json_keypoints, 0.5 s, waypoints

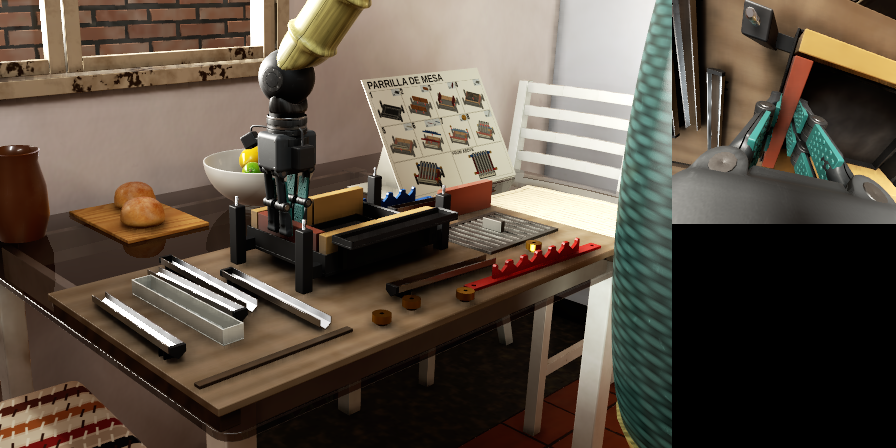R 813 -165 119, -1 1 -100, -12 -99 -1, 18. Base. Camera -75 756 515, 62 -73 -30, -76 -65 2
{"arm": {"points": [814.2, -165.5, 239.3, 815.3, -146.0, 119.4, 810.8, -183.5, 119.2]}, "base": [0.0, 0.0, 0.000]}

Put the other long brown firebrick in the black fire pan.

{"arm": {"points": [814.6, -166.1, 240.5, 815.7, -139.8, 120.8, 809.7, -189.3, 120.3]}}
